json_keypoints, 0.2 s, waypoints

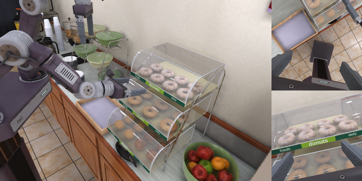R 630 80 1402, 68 68 -28, 71 -71 0, 110. L 389 188 1588, 0 0 -100, 0 -100 0, 110. Camera 683 -649 1866, -5 83 -56, 100 9 3
{"right": {"points": [548.2, -1.1, 1435.8, 584.0, 126.2, 1402.5, 675.6, 34.2, 1402.3]}, "left": {"points": [389.4, 187.9, 1708.4, 389.2, 122.9, 1588.4, 389.2, 252.9, 1588.4]}}

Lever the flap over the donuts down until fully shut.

{"done": true}
